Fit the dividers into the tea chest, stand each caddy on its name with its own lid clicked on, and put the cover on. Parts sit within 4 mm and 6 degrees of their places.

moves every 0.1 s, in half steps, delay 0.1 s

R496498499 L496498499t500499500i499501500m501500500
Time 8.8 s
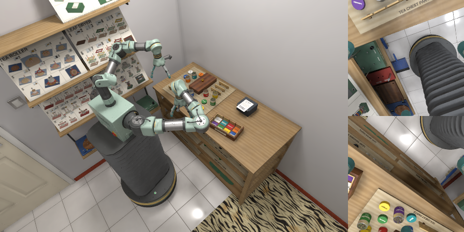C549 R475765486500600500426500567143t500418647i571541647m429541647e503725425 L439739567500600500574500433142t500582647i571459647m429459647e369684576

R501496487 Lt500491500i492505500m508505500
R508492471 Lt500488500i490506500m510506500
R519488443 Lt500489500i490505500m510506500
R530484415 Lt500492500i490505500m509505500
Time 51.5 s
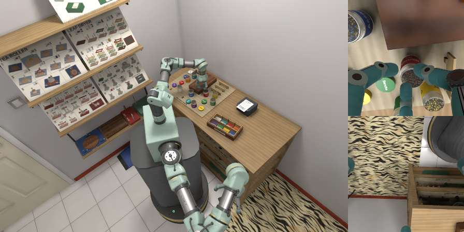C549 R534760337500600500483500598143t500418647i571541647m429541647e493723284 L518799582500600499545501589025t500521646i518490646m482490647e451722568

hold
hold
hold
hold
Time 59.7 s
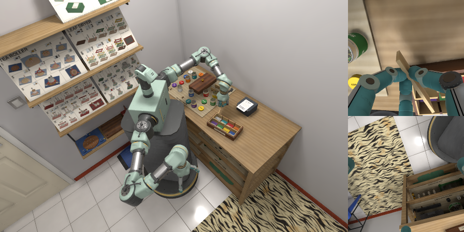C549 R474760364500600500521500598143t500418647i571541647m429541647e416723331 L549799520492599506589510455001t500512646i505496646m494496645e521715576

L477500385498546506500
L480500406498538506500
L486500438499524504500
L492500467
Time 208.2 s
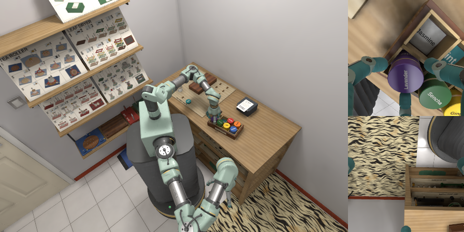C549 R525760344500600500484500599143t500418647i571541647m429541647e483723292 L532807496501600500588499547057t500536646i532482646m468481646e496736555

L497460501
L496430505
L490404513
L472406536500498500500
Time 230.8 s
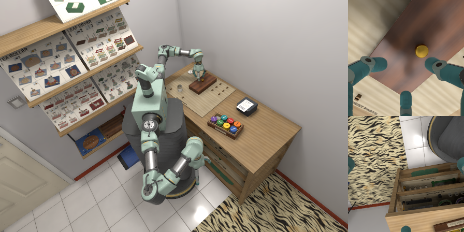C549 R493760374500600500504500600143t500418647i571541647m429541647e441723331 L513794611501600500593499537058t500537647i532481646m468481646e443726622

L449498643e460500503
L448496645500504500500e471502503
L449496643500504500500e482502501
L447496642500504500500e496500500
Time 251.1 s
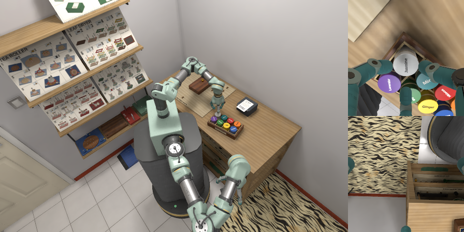C549 R537760347500600500483500599143t500418647i571541647m429541647e496724294 L541792510502600500588498547040t500527647i525486647m475486647e498725565

L470486643t500501500i499500500m501501500
L470494650t500504501m498499501
L470498650
L470498650502500501500
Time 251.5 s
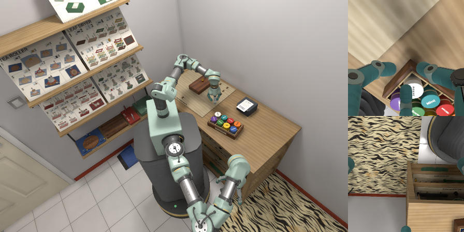C549 R537760347500600500483500599143t500418647i571541647m429541647e496723294 L537790531502600499588499547034t500526646i522487646m479488646e482723573

L470498650
L470498650
L470498650
L470498650
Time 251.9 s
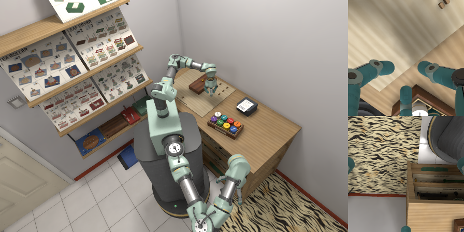C549 R537760347500600500483500599143t500418647i571541647m429541647e496723294 L532790554501600500588499547037t500527646i523487646m477487646e467723577

L470498650
L468498649
L468498649
L468496649502500501500
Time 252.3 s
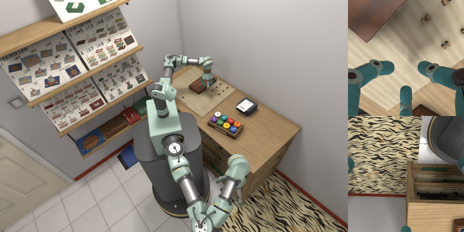C549 R537760347500600500483500599143t500418647i571541647m429541647e496723294 L528790576501600500588499547037t500527646i523487646m477487646e458724579

L469496647
Re504502501 L469498645e512492498
L472500640
L477510616
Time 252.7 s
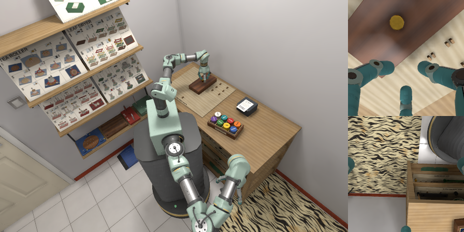C549 R537760347500600500483500599143t500418647i571541647m429541647e496723295 L524791599500600500588500547037t500527646i523487646m477487646e456725579

L483518586
L489518549
L492512525502500501500
hold
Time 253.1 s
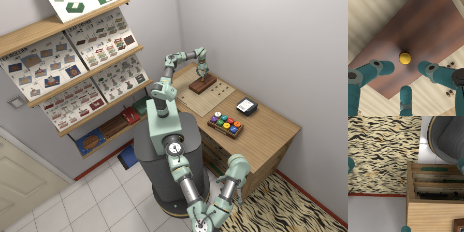C549 R537760347500600500483500599143t500418647i571541647m429541647e496724295 L521793612501600500588500547037t500527646i523487646m477487646e459724579

L497498501
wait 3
L499496497
L500496496
hold
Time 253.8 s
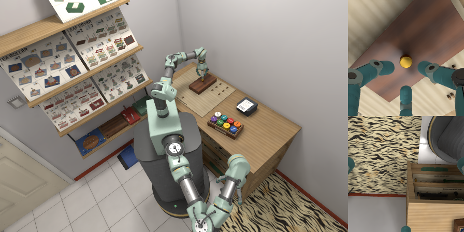C549 R537760347500600500483500599143t500418647i571541647m429541647e496724295 L521794613500600500588500547037t500527646i523487646m477487646e460724579

hold
hold
hold
L497512497
L496528499497500501500
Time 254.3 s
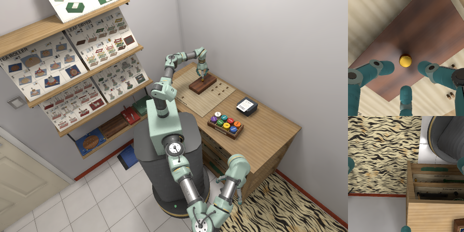C549 R537760347500600500483500599143t500418647i571541647m429541647e496724295 L521794613500600500588500547037t500527646i523487646m477487646e460724579

L496544499
L496552499
L496552499500500500500
L496548499
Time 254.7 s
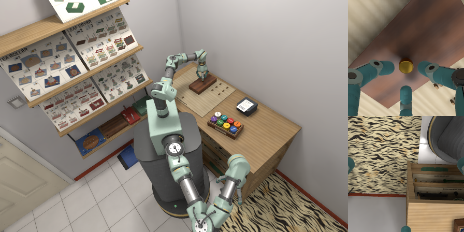C549 R537760347500600500483500599143t500418647i571541647m429541647e496724295 L521800612500600499588501547037t500527646i523487646m477487646e461726578

L499534497
hold
hold
hold
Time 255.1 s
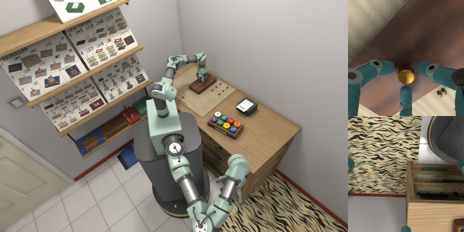C549 R537760347500600500483500599143t500418647i571541647m429541647e496724295 L521806612500600500588501547037t500527646i523487646m477487646e462728578

hold
Lt500496500i497502500m503502500
Li496502500m504502500
Lt500496500i496502500
Lt500496500i496503500m504502500
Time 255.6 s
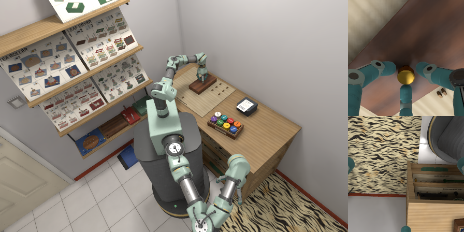C549 R537760347500600500483500599143t500418647i571541647m429541647e496724295 L521806612500600500588500547031t500523646i520488646m480488646e462728578

Lt500496500i496503500m504502500
Lt500496500i496503500m504502500
Lt500496500i496502500m504502500
Lt500501500i499500500m504502500
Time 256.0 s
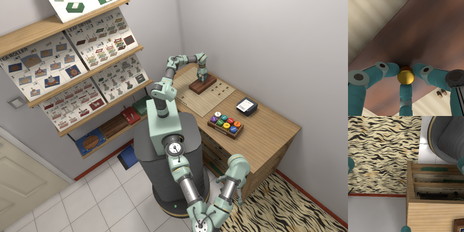C549 R537760347500600500483500599143t500418647i571541647m429541647e496724295 L521806612500600500588500547022t500519647i517491647m484490646e462728578

Lt500501500m504502500
Lt500494498i492505497m506504497
Lt500484493i480512489m517510489
Lt500480490i475514484m522513484
L498492499m521512485
L498472499i478514485m521512486
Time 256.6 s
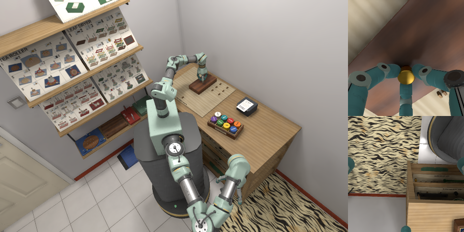C549 R537760347500600500483500599143t500418647i571541647m429541647e496724295 L521806612500600500588500547017t500518646i514491646m487492646e462728578

L498444495500502500500
L503414477501508498500t500479489i475515482m523513483
L508396454500514500500t500477487i472517479m526515480
L517400421500524500500t500475485i470518476m528516477
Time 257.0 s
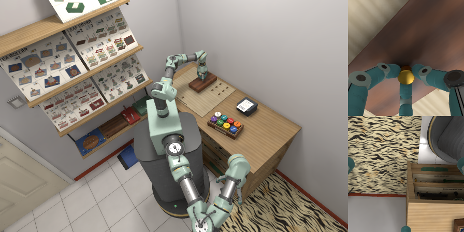C549 R537760347500600500483500599143t500418647i571541647m429541647e496724295 L521799611500600500589500545017t500517646i514491646m487492645e461727578

L526416394500534500500m528516478
L531442370500542500500
L532462357500546500500
L533478349500548500500
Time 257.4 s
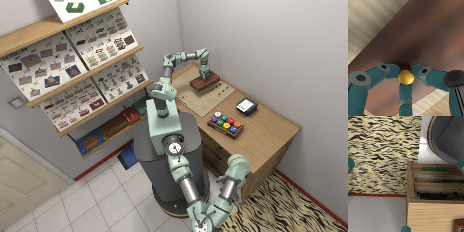C549 R537760347500600500483500599143t500418647i571541647m429541647e496724295 L525787596500600500596500529016t500517646i514491646m488492645e457723579

L534486346500550500500
L535492344500550500500e542486493
L535494344498552499500
L535496344498552499500
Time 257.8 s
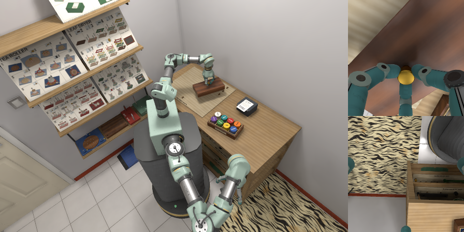C549 R537760347500600500483500599143t500418647i571541647m429541647e496724295 L531785573500600501600500504016t500517646i514491646m488492645e460722578

L535496344498550499500
L535496344500550500500
L535496344500550500500
L535496344500550500500
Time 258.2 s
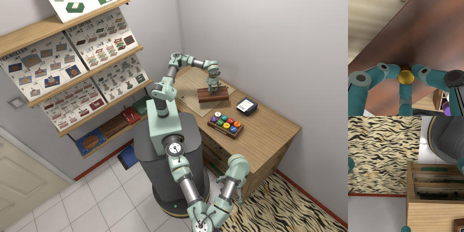C549 R537760347500600500483500599143t500418647i571541647m429541647e496724295 L537785549500600500597500477016t500517646i514491646m488492645e470720576

L537496344498552499500e608484457
L535496344498552499500
L535496344498550499500
L535496344500550500500
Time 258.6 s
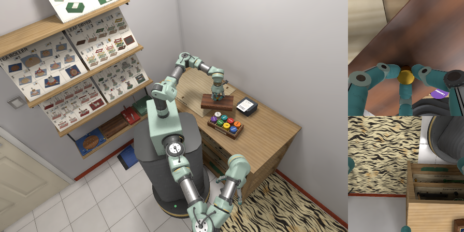C549 R537760347500600500483500599143t500418647i571541647m429541647e496724295 L543785526500600500588500452016t500517646i514491646m488492645e486718571

L535496344500550500500
L535498348500550500500
L533500354498548499500
L527508375498540499500
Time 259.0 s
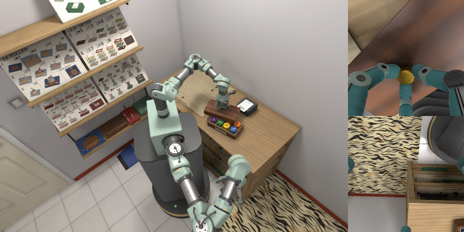C549 R537760347500600500483500599143t500418647i571541647m429541647e496724295 L549785502500600501572500431016t500517646i514491646m488492645e504716559

L520514402498532499500
L512512438
Li469519475m527516479
hold
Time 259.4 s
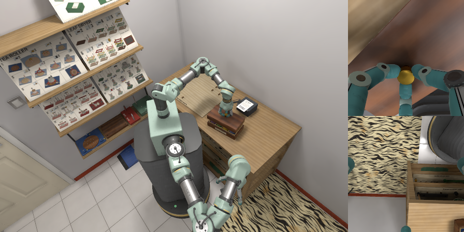C549 R538760347500600500483500599143t500418647i571541647m429541647e496724295 L552788487500600500560500420016t500517646i514491646m488492645e516717548

hold
L497498501
hold
L497498501500502500500
L497496501
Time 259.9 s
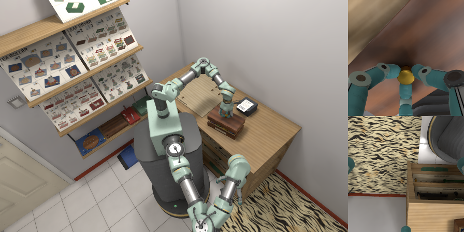C549 R537760347500600500483500599143t500418647i571541647m429541647e496724295 L553788487500600500559500419016t500517646i514491646m487492645e517718547

L497502501501500498500
L495514502
L495528502501498496500
L495536502
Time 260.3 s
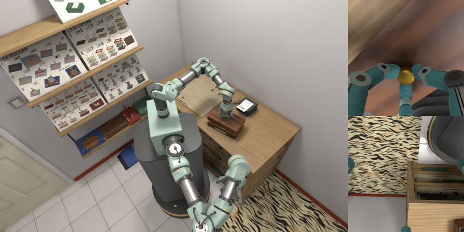C549 R537760347500600500483500599143t500418647i571541647m429541647e496724295 L552789487501600500559500419016t500517646i514491646m487492645e517718547

L497536503
L497532501
L497526501
L497520501
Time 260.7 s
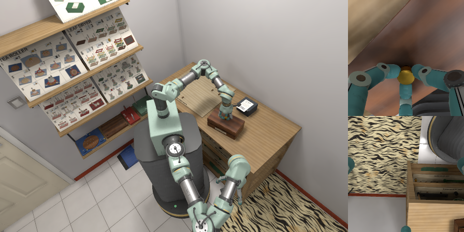C549 R537760347500600500483500599143t500418647i571541647m429541647e496724295 L552795487502600501559500419016t500517646i514491646m487492645e518722547

L497514501
L497508501
Lm527515480
hold
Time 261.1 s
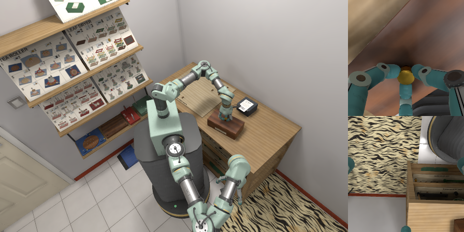C549 R537760347500600500483500599143t500418647i571541647m429541647e496724295 L552798487502600501559500419016t500517646i514491646m487492645e518724547

hold
L497500501t500487494i483511490m515509492
Lt500501500i499500500m500501500
Lt500502500i501499500m499499500
Lt500503500i502499500m498499500
Lt500503500i503499500m497499500
Lt500508500i508496500m492496500
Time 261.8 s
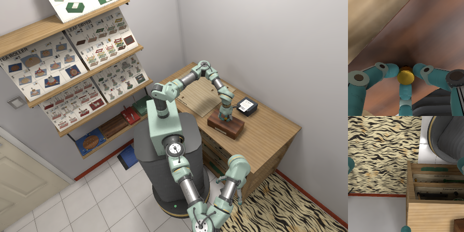C549 R537760347500600500483500599143t500418647i571541647m429541647e496724295 L552798487502600501559500419022t500520646i516489647m485491646e518724547

Lt500508500i509496499m490495500
hold
Li503499500
Lm498499501
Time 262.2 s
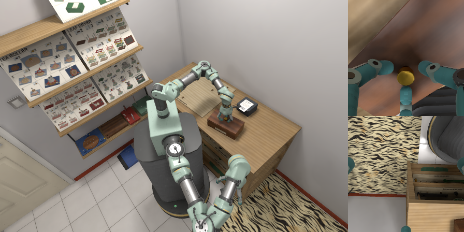C549 R537760347500600500483500599143t500418647i571541647m429541647e496724295 L552798487502600501559500419040t500528646i525486646m476486646e518724547

L499486502
L499466502
L499440502
L497416501
L496398500
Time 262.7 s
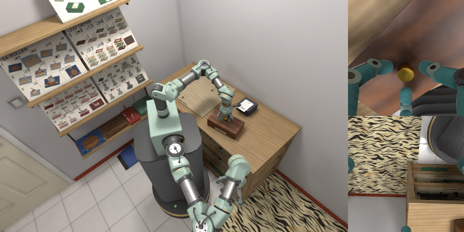C549 R537760347500600500483500599143t500418647i571541647m429541647e496724295 L553795487502600501559500420042t500528646i525486647m475485647e518722547

L495388502
L497392501
L497406501
L497430501
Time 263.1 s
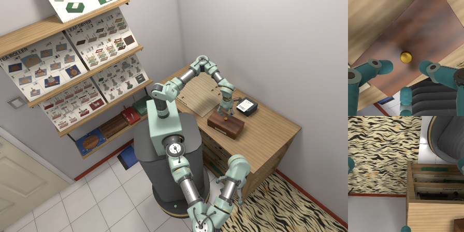C549 R537760347500600500483500599143t500418647i571541647m429541647e496724295 L552779487502600501559499419042t500528646i525486647m475485647e516712547

hold
L497478501
hold
hold
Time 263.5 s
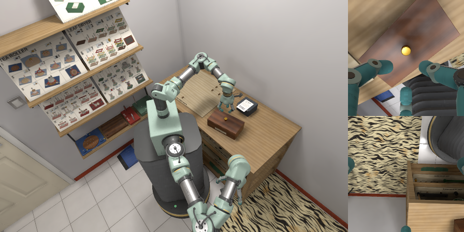C549 R537760347500600500483500599143t500418647i571541647m429541647e496724295 L552771487502600501559500419042t500528646i525486647m475485647e515707547

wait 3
L497498503
L496500505
hold
hold
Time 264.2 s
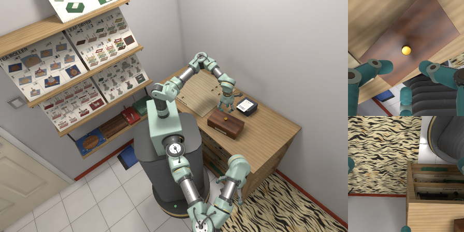C549 R537760347500600500483500599143t500418647i571541647m429541647e496724295 L552771487502600501559500419042t500528646i525486647m475485647e515707547

hold
hold
hold
hold
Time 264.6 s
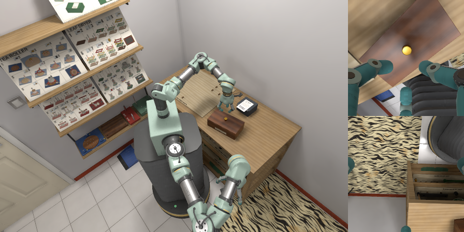C549 R537760347500600500483500599143t500418647i571541647m429541647e496724295 L552771487502600501559500419042t500528646i525486647m475485647e515707547

hold
hold
hold
hold
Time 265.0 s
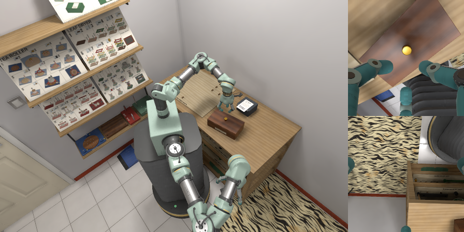C549 R537760347500600500483500599143t500418647i571541647m429541647e496724295 L552771487502600501559500419042t500528646i525486647m475485647e515707547

done
